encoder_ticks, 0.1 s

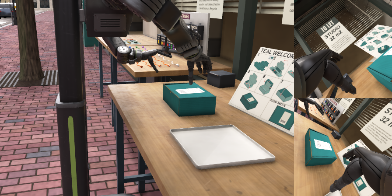R joints 44 88 -81 140 32 -19 33, 352 -198 994, 18 19 -97, 67 70 26, 81, tips 12 -11 103, 18 86 105, 3 89 105, -11 90 102, -23 86 87. L joints -26 69 -46 133 95 61 -61, 326 221 966, 76 -11 -64, -64 9 -77, 81, tips 12 11 103, 18 -88 105, 4 -89 105, -11 -90 102, -23 -87 86. Torso joints 825. Base. Camera -23 -1237 1236, 17 94 -29, 98 -18 1
2553,3052,1127,3638,2413,1832,2423,81,12,-11,103,18,86,105,3,89,105,-11,90,102,-23,86,87,1748,2834,1519,3565,3125,2746,1349,81,12,11,103,18,-88,105,4,-89,105,-11,-90,102,-23,-87,86,825,0,0,2048

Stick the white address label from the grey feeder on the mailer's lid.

done
